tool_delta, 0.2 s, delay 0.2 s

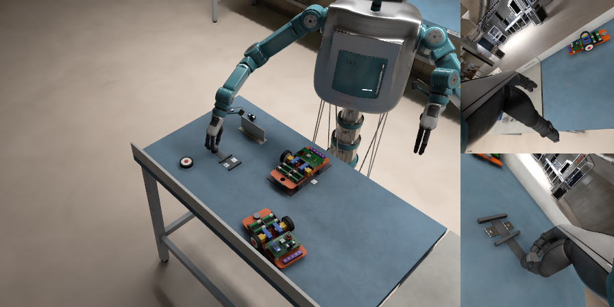R -73 1353 1461, -2 100 -3, -54 -4 -84, 20, tips 15 29 124, 24 64 125, 6 64 125. L 660 1062 1172, 0 100 0, 39 0 92, 96, tips 15 12 123, 21 -106 124, 4 -106 125. Base. Camera 1389, 0 69 72, 100 0 0

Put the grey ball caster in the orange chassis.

R531502469500500489485t502517495i499491498m500492497 B500500500
